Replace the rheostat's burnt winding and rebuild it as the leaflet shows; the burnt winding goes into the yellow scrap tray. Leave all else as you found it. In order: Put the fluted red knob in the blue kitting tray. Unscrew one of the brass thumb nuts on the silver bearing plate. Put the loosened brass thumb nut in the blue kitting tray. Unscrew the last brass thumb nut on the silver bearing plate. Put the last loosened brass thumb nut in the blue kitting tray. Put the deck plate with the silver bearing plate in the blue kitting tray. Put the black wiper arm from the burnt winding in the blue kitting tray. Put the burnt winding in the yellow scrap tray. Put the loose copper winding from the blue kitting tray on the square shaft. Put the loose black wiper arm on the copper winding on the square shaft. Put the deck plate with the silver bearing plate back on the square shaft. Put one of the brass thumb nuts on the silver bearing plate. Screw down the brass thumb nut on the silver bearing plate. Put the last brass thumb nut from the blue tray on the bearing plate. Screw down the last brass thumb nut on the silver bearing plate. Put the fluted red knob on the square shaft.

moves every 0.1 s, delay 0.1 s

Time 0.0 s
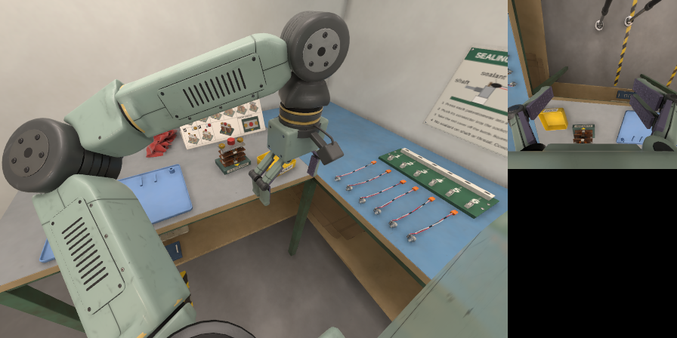C541 R515571321500600500413500450120e432542306

hold
B505498500
B516492500
B530484500
B541478500
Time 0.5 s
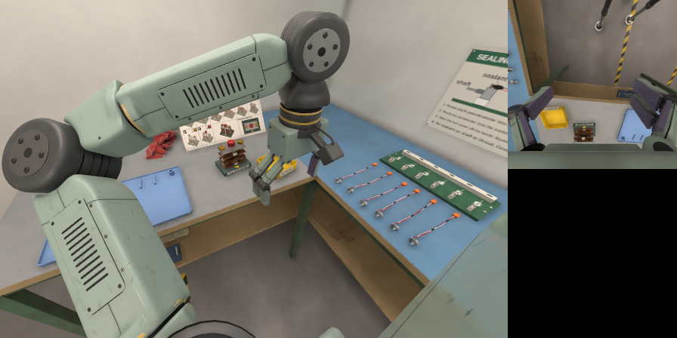C541 R515571321500600500413500450120e432542305

B545476500
B541479500
B531484500
B516492500
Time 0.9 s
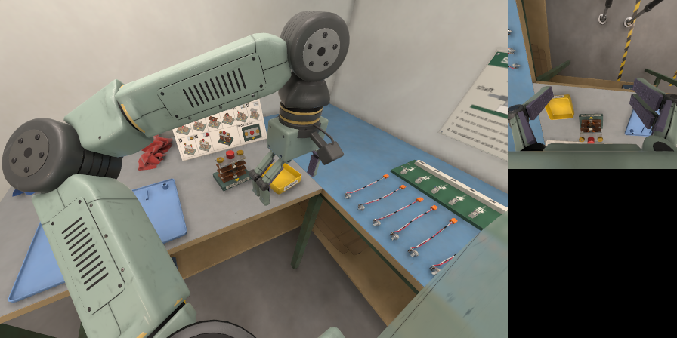C541 R515571321500600500413500450120e432542304

hold
hold
hold
hold
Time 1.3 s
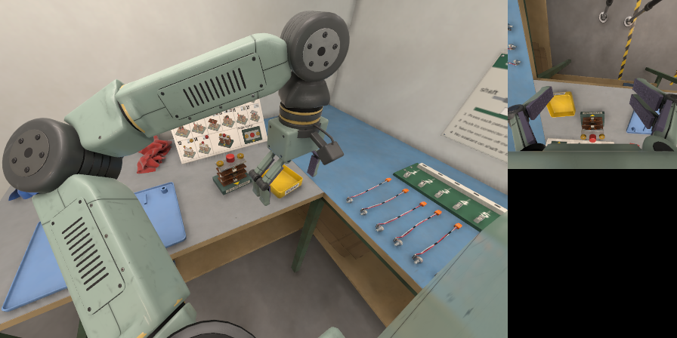C541 R515571321500600500413500450120e432542307

hold
hold
R497501505500497500500
R492503513500494500497
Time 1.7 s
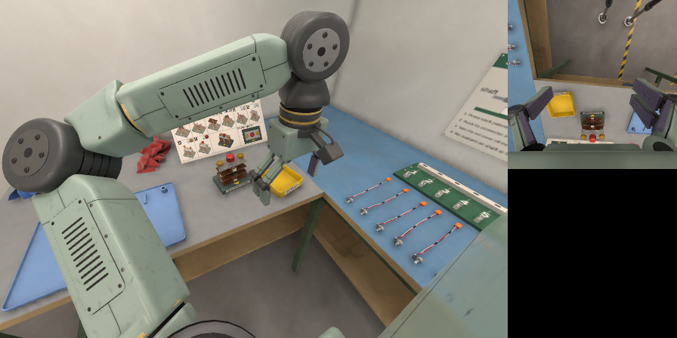C541 R515571321500600500414500450120e432542306

R485505524500489500507
R480507533500484500490
R476508540501480500490
R473508544501478500478
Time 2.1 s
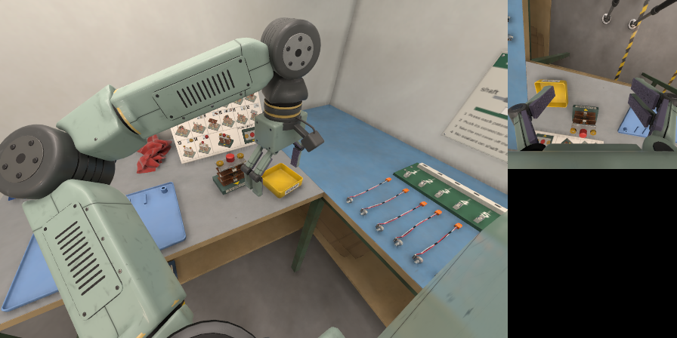C541 R509574332500600499424500435114e429544304

R471509545501477500500
R471509546501477500479
R472509546501477501500
R473509545501477501483
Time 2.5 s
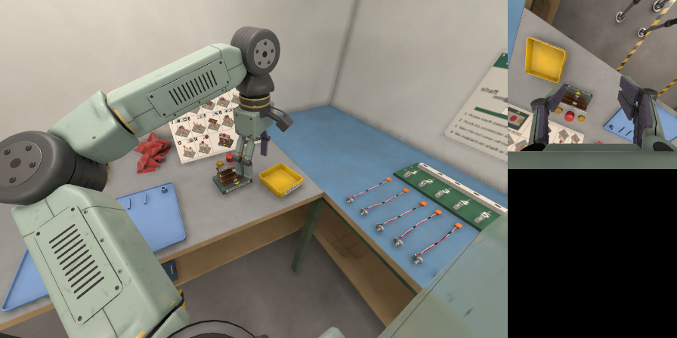C541 R497578351501600500449500414084e426546303

R473509546501477500500
R472509546501477500479
R472509546501477501500
R474509543501479501483
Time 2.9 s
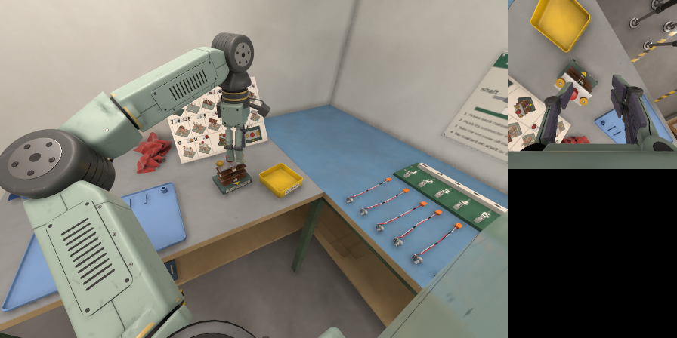C541 R486582370500600499480499402060e428546305

R479513535501483500500
R486518525501488500487
R493519514502493501500
R499516505
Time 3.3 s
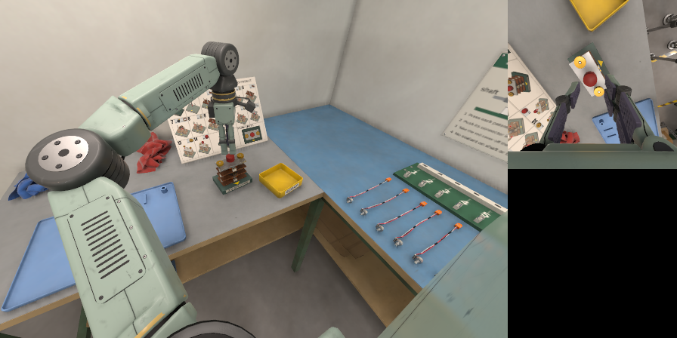C541 R478588383500600499502499400042e431549309

R500510500501500500500
hold
hold
hold
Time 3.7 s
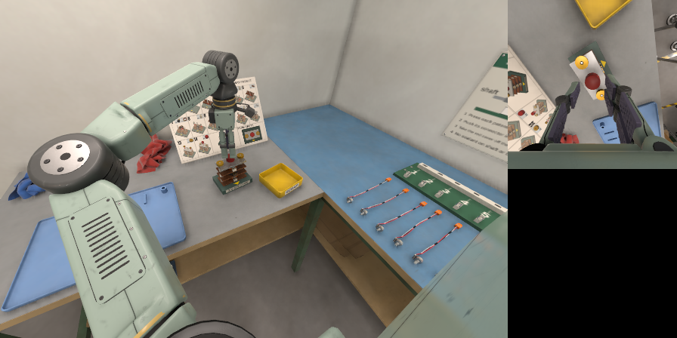C541 R478591383500600500503500400042e430551309

hold
R500506501
R500513501
R500515500
R500512500
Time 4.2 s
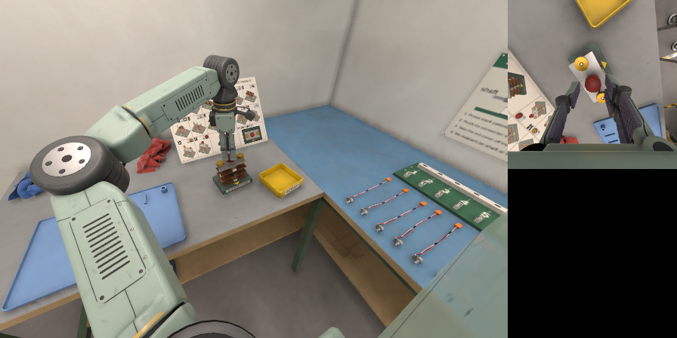C541 R478595384500600500503500400042e430552310

hold
R500502500
hold
R500500500500500500460
R500500500500500500460
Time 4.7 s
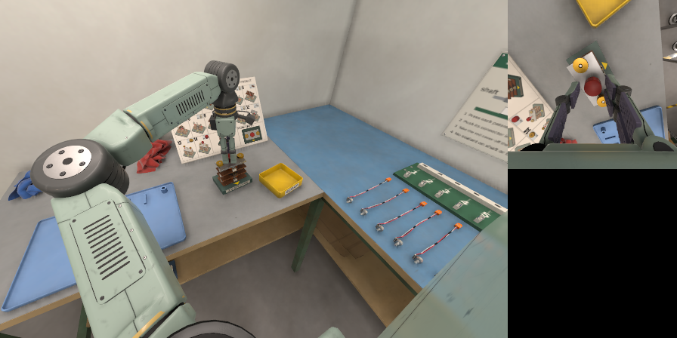C541 R478597384500600500503500400042e429554310

R500500500500500500460
R500500500500500500462
hold
hold
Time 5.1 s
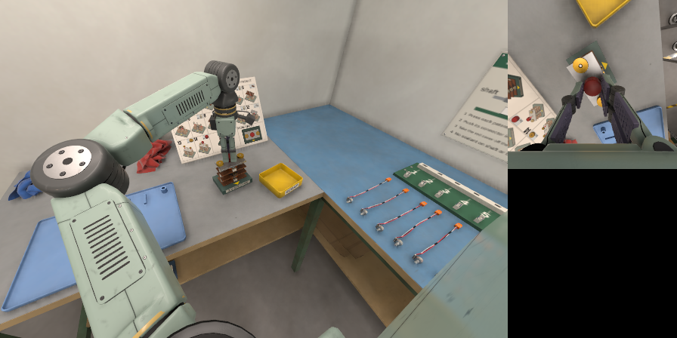C541 R478597384500600500503500400028e429553310

hold
hold
hold
hold
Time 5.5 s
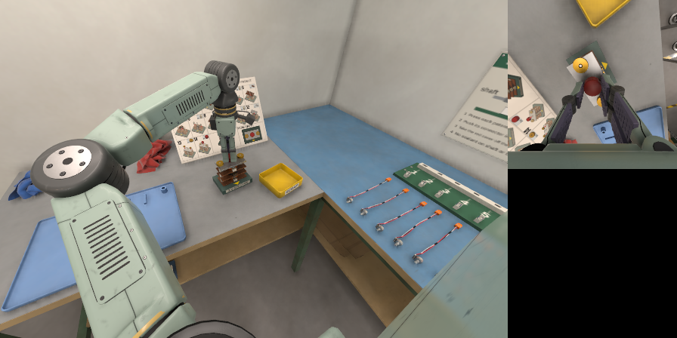C541 R478597384500600500503500400027e429553310

R500497500
R500494500
R500492500
R500492500
R500492500
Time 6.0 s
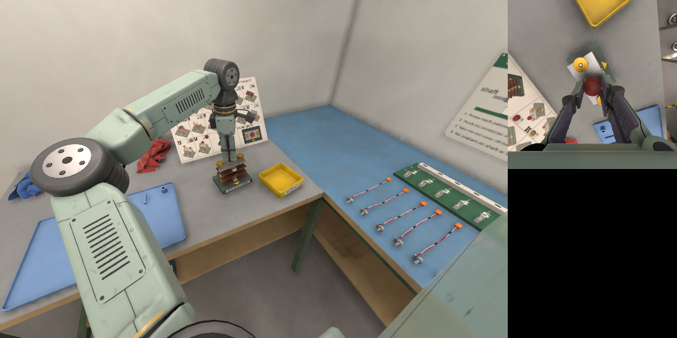C541 R478596384500600500503500400027e430553309

hold
hold
hold
hold
R500493500
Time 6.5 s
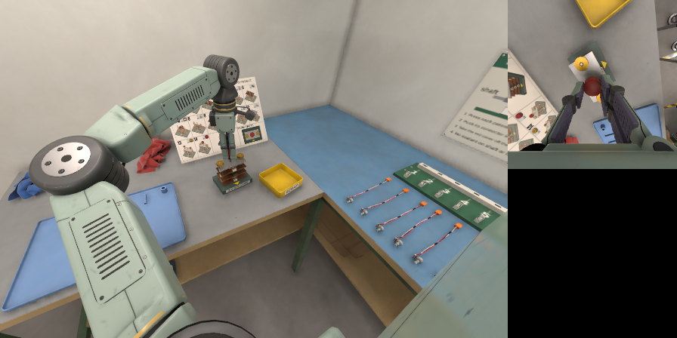C541 R478594384500600500503500400027e430552310

R499487498
R494485492500503500500
R486488483500507500500
R475494472500512500500
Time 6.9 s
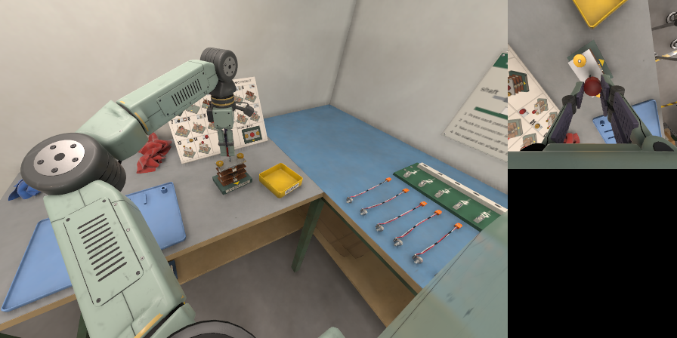C541 R476589381500600500500500400027e429550308

R469501464500515500500
R465508460499517500500
R464512459499518500500
R465516459499518500500e472502453
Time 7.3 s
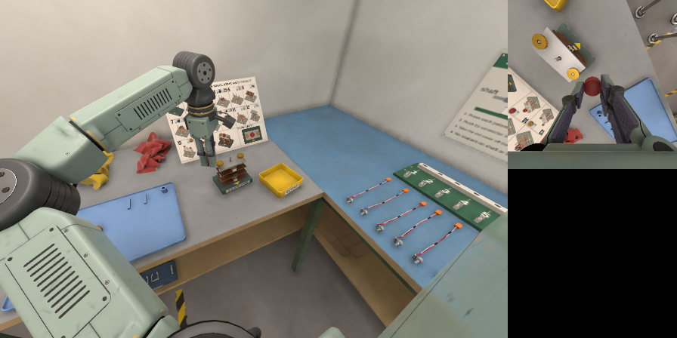C541 R463590367500600501478501402027e417552295

R465519459499518500500e475502451
R466520459498517500500
R465522460499517500500e480511451
R465522460499518500500e485505448
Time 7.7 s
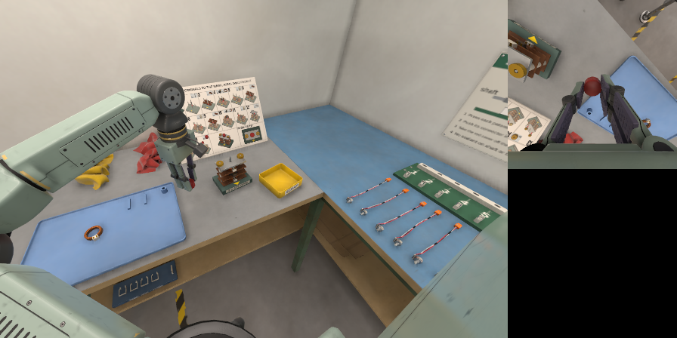C541 R449598350500600501454501411027e406555276

R466522460499518500500e487510448
R467521460499517500500
R468522463499516500500
R474524470499512500500
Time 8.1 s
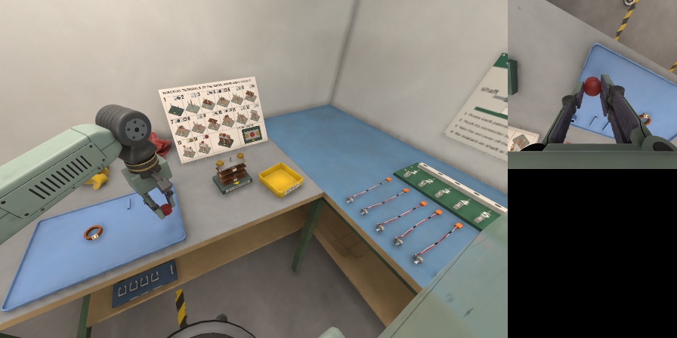C541 R432608332500600501431501427027e398562249

R482527479499509500500
R491528489
R497526497
R500519500
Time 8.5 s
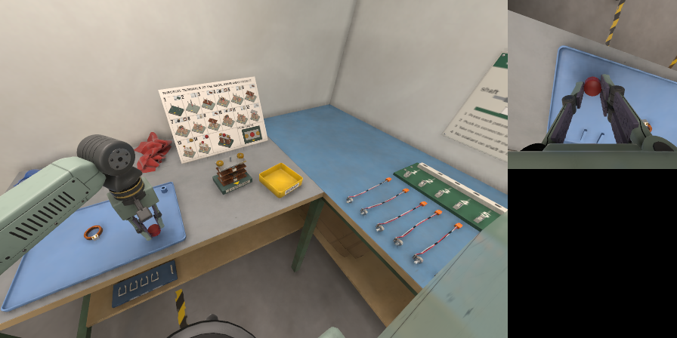C541 R427618326500600500426500433027e397568242

R500512500500500500515
R500505500501500500514
hold
hold
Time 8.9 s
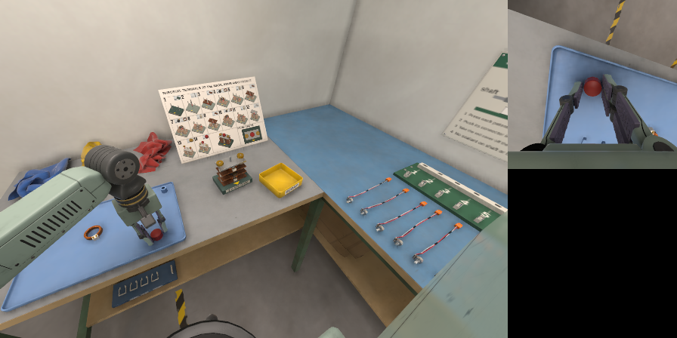C541 R427622326500600500426500433037e397571242

hold
hold
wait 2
R500493500
R500485501
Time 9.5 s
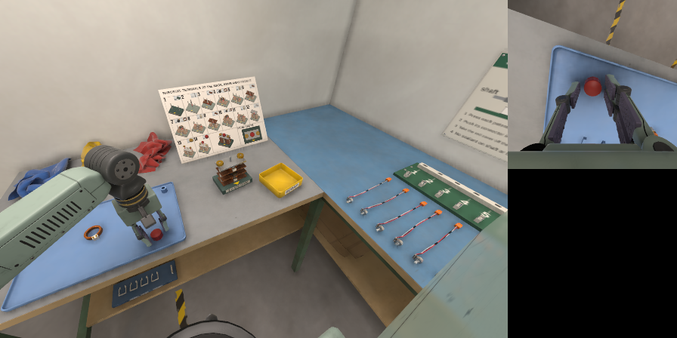C541 R427622326500600500426500433042e397571242

R504475504500502500500
R509470509500505500500
R519471520499510500500
R528476531499515500500e507469539
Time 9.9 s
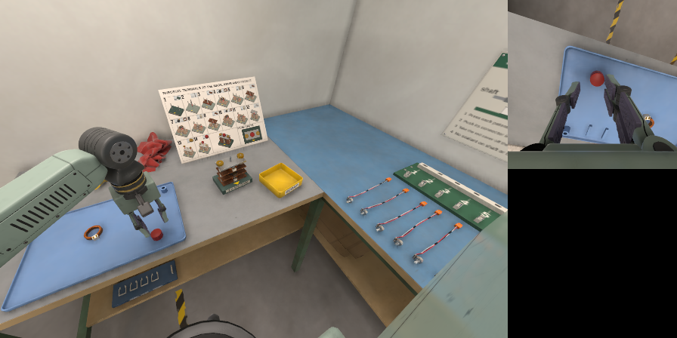C541 R430611329500600501423500437042e398567244

R534479537500518500500e510468544
R536478539501520500503
R536479539500520500500
R537479540500520500497
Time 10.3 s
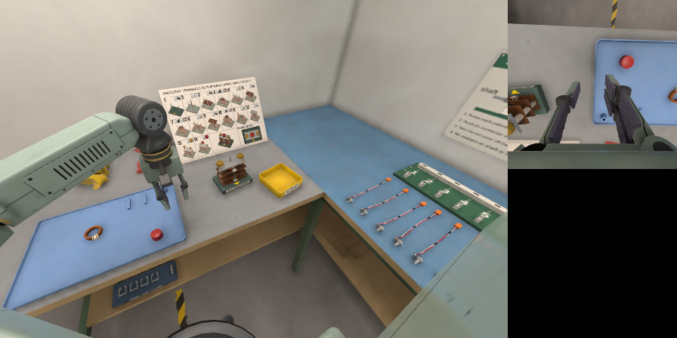C541 R444602344500600500409500459043e401556263

R537479540501520500500
R537479540501520500493
R537481540501520500500
R537483541500520500500
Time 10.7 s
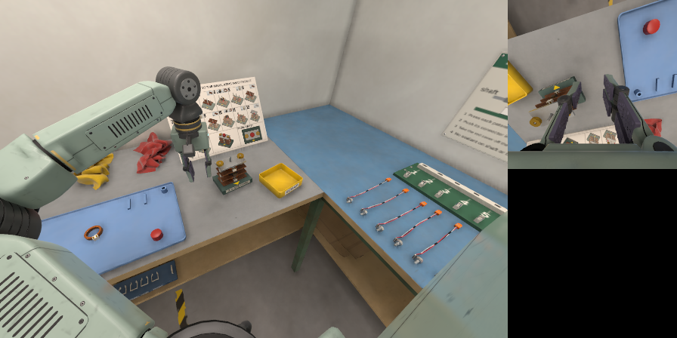C541 R460594360500600500401500487037e410552284

R538486542501521500500
R538489541501520500500
R537490540501520500500
R536492539501519500497
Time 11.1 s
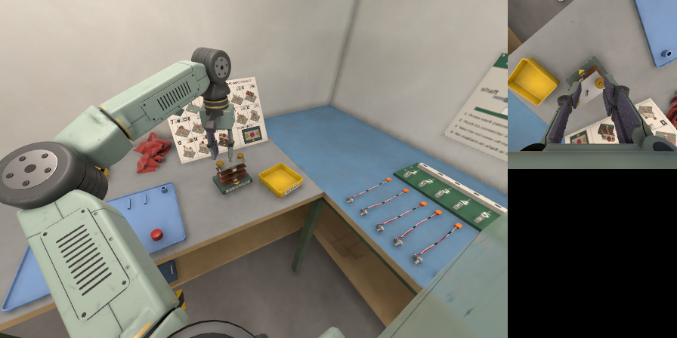C541 R476588377500600499401500516037e424551303

R528500530501515500500
R518509520501510500500
R508515511501505500500
R503516505
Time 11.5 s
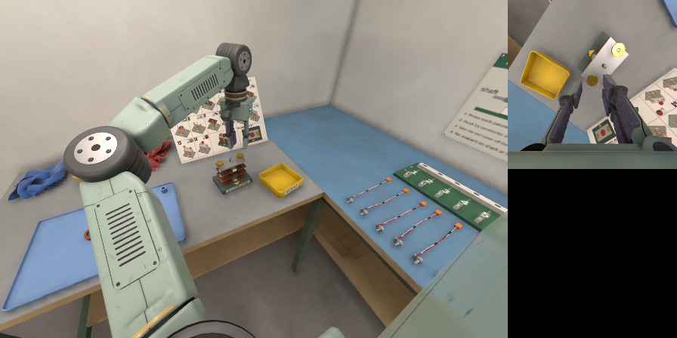C541 R487589388500600499406500535034e438551315

R500510500
hold
hold
hold
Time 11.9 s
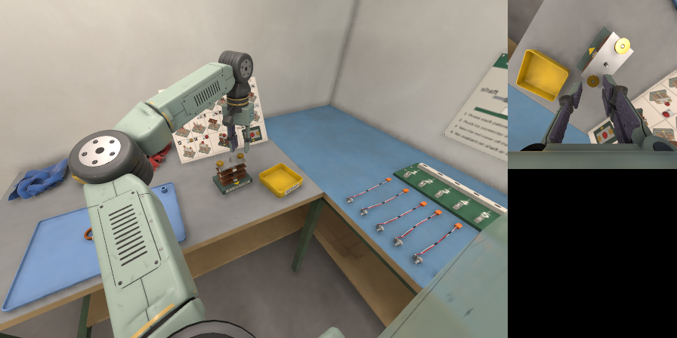C541 R487592389500600500407500536034e438553316

R500504500
R500509500
R499515500
R499517500
R500514500
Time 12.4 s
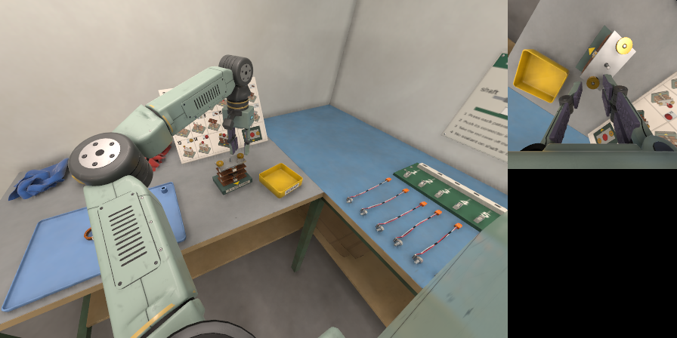C541 R487596389500600500407500536034e437555316

R501509500
hold
R500502500
hold
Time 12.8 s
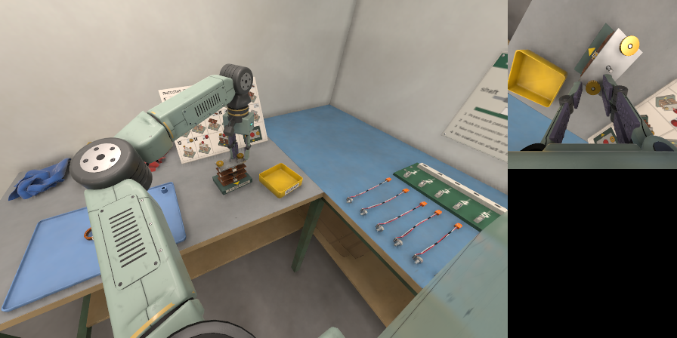C541 R487600389500600500407500536034e436557316

R500500500500500500475
hold
hold
hold
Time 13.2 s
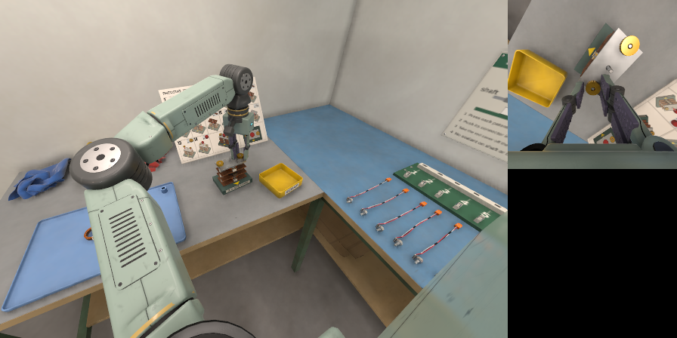C541 R487600389500600500407500536024e436557316

hold
hold
hold
hold
